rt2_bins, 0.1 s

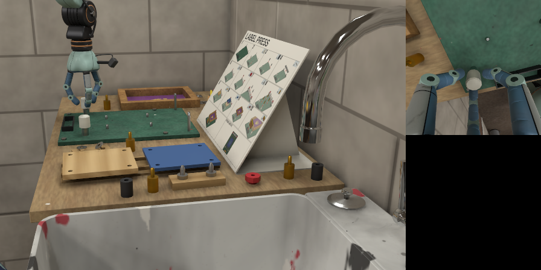R 197 395 60, 0 0 -100, -57 -82 0, 37, tips 0 -26 146, 22 14 146, -23 13 146. Base. Camera 543 -974 391, 0 95 -30, 100 0 1

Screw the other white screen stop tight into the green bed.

0 128 128 128 128 128 128 188 128 128 128 128 128 128 128 128 128 128 128 128
